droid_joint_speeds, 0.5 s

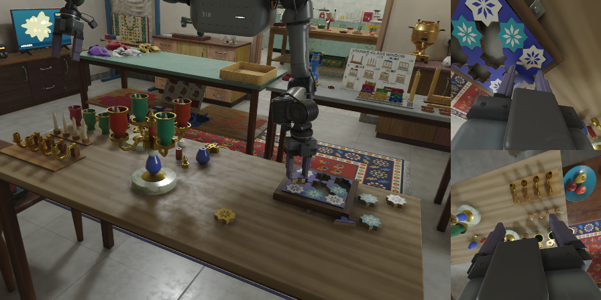R joints 109 92 -102 121 -82 -7 130, 404 -473 357, 31 -3 -95, -19 -98 -3, 94. L joints -3 12 -3 100 66 -100 -32, 377 378 70, 3 5 -100, 49 -87 -3, 43. Torso joints 515. Base. Camera 1406 461 605, -86 -28 -42, -33 94 6

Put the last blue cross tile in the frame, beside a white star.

[0.00, 0.00, 0.00, 0.00, 0.00, 0.00, 0.00, 0.00, 0.25, -0.08, 0.60, -0.38, -0.14, 0.01, -0.24, 0.59, 0.000, 0.000, 0.000, 0.000]
